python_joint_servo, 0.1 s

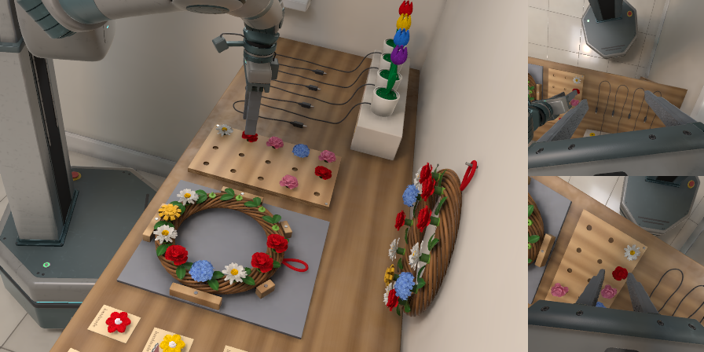R joints -53 137 44 129 -80 60 -108, 468 -246 67, -1 -1 -100, -1 100 -1, 50. L joints 122 16 -86 107 -57 93 -87, 442 -10 313, 0 0 -100, 0 100 0, 128. Torso joints 585. Camera 346 -1194 728, 14 75 -65, 99 -8 12
right.servo_j([-0.924, 2.400, 0.761, 2.258, -1.390, 1.045, -1.882])
right.gripper.move(0.050)
left.servo_j([2.122, 0.279, -1.493, 1.865, -0.998, 1.627, -1.518])
left.gripper.move(0.128)
torso.move(0.585)

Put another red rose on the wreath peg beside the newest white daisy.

right.servo_j([-0.954, 2.426, 0.783, 2.244, -1.404, 1.035, -1.839])
left.servo_j([2.122, 0.280, -1.493, 1.867, -0.998, 1.626, -1.517])
